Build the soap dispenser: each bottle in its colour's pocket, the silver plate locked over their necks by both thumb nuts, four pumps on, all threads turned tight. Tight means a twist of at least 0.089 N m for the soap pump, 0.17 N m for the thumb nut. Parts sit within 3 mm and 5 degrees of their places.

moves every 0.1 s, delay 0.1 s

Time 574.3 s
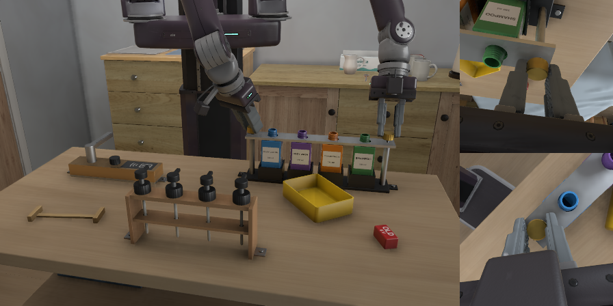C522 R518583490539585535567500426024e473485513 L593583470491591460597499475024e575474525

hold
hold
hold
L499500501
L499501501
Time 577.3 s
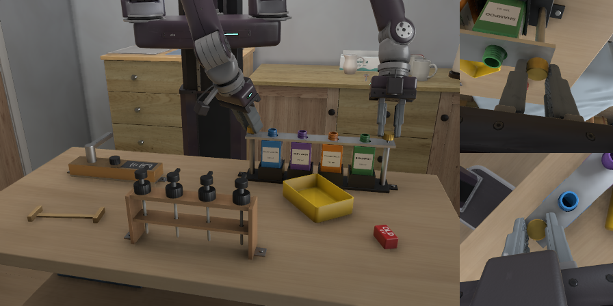C522 R518583490539585535567500426024e473485513 L594583470490591460597499475024e575474525

L498502500
hold
L498502501
hold
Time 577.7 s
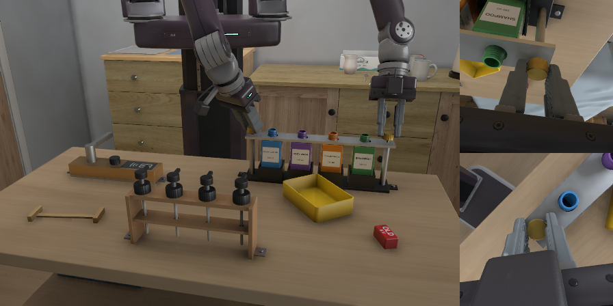C522 R518583490539585535567500426024e473485513 L594583470491591460597499475024e575474525

L497502502
L498502502
L498502503
L499502503
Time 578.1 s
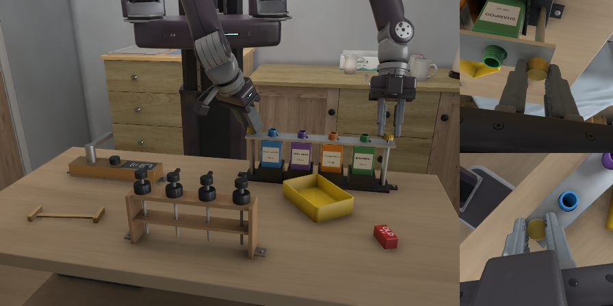C522 R518583490539585535567500426024e473485513 L594583470491591459597498475024e575474525

hold
L500502503
hold
L501502502
L501502501
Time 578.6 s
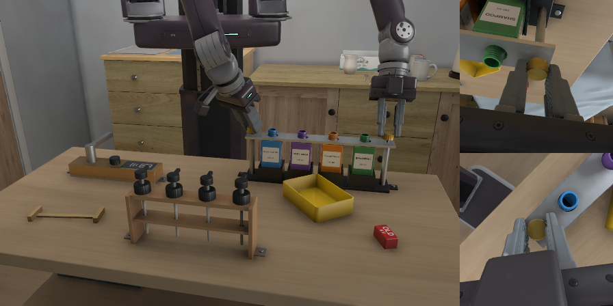C522 R518583490539585535567500426024e473485514 L594583470490591459597499475024e575474526

hold
L500502500
L500502499
L499502498
